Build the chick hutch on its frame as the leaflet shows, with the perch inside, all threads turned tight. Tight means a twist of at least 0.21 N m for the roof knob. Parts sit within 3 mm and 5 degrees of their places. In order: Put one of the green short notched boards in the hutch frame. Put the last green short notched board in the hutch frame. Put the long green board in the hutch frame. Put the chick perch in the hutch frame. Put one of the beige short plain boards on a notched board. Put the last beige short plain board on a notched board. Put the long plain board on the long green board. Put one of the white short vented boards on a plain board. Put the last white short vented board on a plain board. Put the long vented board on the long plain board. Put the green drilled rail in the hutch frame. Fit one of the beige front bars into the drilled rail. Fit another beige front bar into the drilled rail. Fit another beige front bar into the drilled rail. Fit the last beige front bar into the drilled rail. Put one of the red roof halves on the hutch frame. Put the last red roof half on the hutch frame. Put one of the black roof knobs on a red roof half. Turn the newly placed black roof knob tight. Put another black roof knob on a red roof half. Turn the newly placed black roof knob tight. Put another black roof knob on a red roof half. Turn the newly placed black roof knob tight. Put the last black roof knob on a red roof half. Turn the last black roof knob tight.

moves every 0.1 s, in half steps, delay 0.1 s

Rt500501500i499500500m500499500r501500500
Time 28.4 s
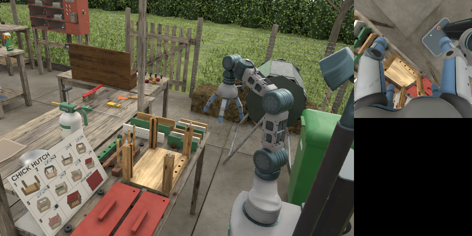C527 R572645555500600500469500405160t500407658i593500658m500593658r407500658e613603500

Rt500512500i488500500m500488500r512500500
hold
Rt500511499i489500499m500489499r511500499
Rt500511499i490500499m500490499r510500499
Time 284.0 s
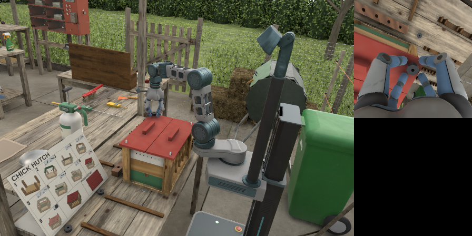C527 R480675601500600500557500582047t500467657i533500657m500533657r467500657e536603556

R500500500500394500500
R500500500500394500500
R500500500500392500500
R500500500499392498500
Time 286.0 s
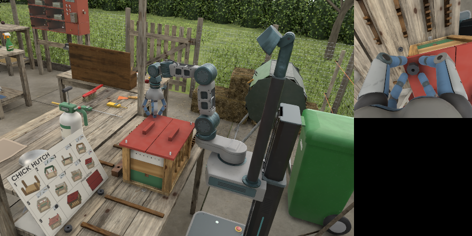C527 R480675601500600500530500405047t500467657i533500657m500533657r467500657e545601571

hold
hold
R501500502500500500500
hold
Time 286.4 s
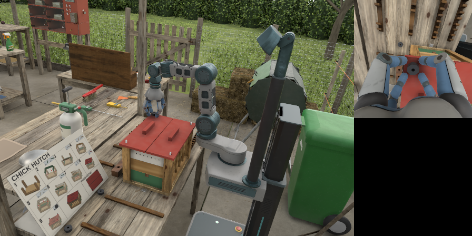C527 R480675601500600500555500416047t500467657i533500657m500533657r467500657e546601572

R500500500
Rt500505500i494500500m500495500r505500500
Rt500511500i488500500m500489500r511500500
Rt500512500i488500500m500489500r511500500
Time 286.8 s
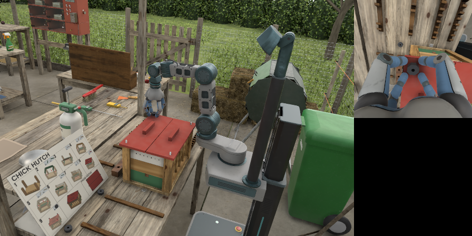C527 R480675601500600500555500417042t500470657i530500657m500531657r469500657e545601572

Rt500502500i498500500m500498500r502500500
Rt500506497i489500495m500490496r510500496
Rt500516491i475500486m500477487r524500487
Rt500524486i464500476m500465477r535500477
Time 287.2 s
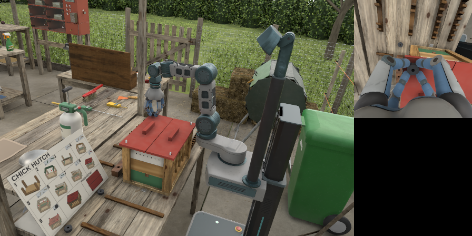C527 R480675601500600500555500417026t500478657i522500657m500522656r478500656e545601572

Rt500518490i471500482m500472483r528500483
R500498500500504500500t500515493i475500486m500477487r524500487
R500498500500522500500
R500498500500546500500
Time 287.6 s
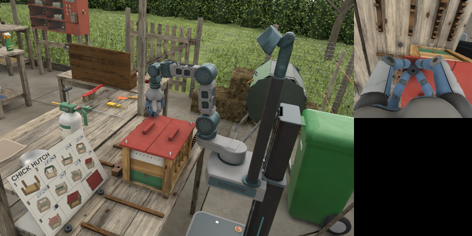C527 R480675601500600500552500415024t500479656i521500656m500522656r479500656e545601572

R500498500501574502500
R500498500501596502500t500517491i473500484m500475485r526500485
R500498500500606500500t500519490i470500482m500471483r529500482
R500498500499608498500t500521488i467500478m500468479r532500479e488500477
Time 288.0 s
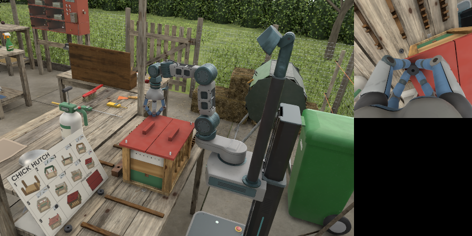C527 R480675601500600500495500400024t500479656i521500656m500521656r479500656e545601570

R500498500500610500500t500522487i465500477m500467478r534500477
R500498500500610500500
R500498500500608500500
R499498498500608500500
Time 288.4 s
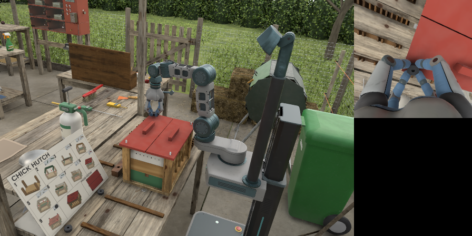C527 R480675601500600500418500443023t500479656i521500656m500521656r479500656e542601565

R499498498500608500500
R500498500500608500500
R500498500500608500500
R500498500500608500500
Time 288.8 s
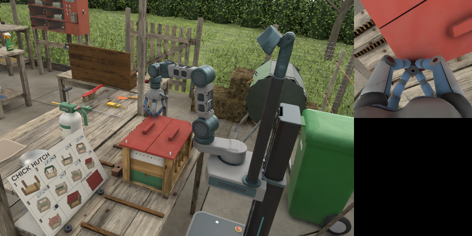C527 R480675601500600500401500511023t500479656i521500656m500521656r479500656e541602562

R500498500499608498500
R500498500499608498500
R500498500500608500500
R500498500502608499500
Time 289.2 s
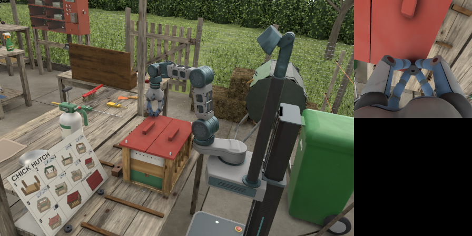C527 R480675601500600500440500580023t500479656i521500656m500521656r479500656e539602560

R500498500500608500500
R500498500500608500500
R500498500500608500500
R500498500500608500500
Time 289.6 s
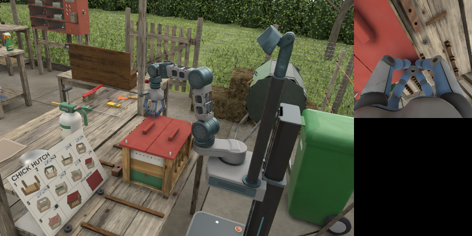C527 R480675601500600500516500599023t500479656i521500656m500521656r479500656e537602558

R500498500500608500500
R500498500500610500500
R500498500500610500500
R500498500500608500500
